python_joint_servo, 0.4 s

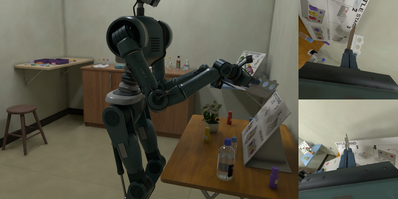R joints 33 16 -28 99 -137 50 12, 601 -29 358, 69 64 -33, 54 -76 -36, 1. L joints -2 10 -2 120 -131 48 73, 499 135 304, 79 -56 -22, 34 11 93, 1. Torso joints 471. Base. Camera 542 -1323 576, -32 92 -25, 94 33 2
right.servo_j([0.574, 0.275, -0.485, 1.726, -2.394, 0.868, 0.209])
right.gripper.move(0.001)
left.servo_j([-0.033, 0.181, -0.030, 2.092, -2.281, 0.843, 1.269])
left.gripper.move(0.001)
torso.move(0.471)
base.move(0.000, 0.000, 0.000)

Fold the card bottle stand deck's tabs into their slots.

right.servo_j([0.665, 0.363, -0.658, 1.757, -2.426, 0.820, -0.116])
right.gripper.move(0.000)
left.servo_j([0.051, 0.200, -0.038, 2.102, -2.347, 0.997, 1.368])
left.gripper.move(0.000)
